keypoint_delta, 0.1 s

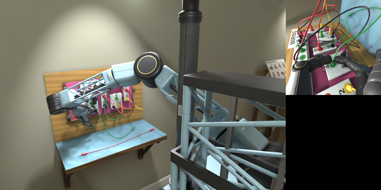R -291 383 1073, 38 34 86, -33 92 -21, 7, tips 0 -16 158, 30 124 157, 0 14 160, -30 125 157. Base. Camera 1342, 0 29 96, 100 1 0

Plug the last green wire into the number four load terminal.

R499500503499506498503494501t500503500i500500500m500495500r500500500 B500500500
